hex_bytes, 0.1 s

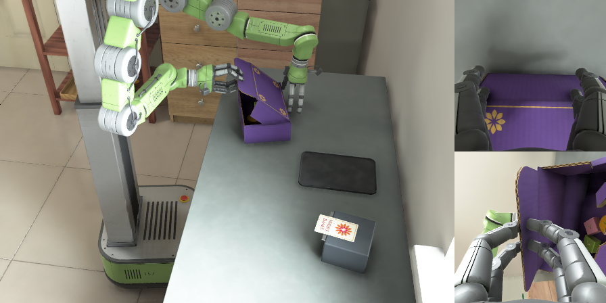R 35 1002 1518, 99 9 6, -9 100 -1, 0, tips 18 -13 146, 18 2 144, -18 2 145, -18 -12 147. L 230 1132 1587, -12 99 -1, 7 0 -100, 126, tips 18 74 147, 18 -74 147, -18 -74 147, -18 74 147. Base. Camera 1208, -1 66 75, 100 1 0

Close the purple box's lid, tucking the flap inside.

7FF82180B8E37FE7FEFFF8008037F480080080080080C80D80080D7F7800800800800800800000800800800800800800800800800800800800800800800
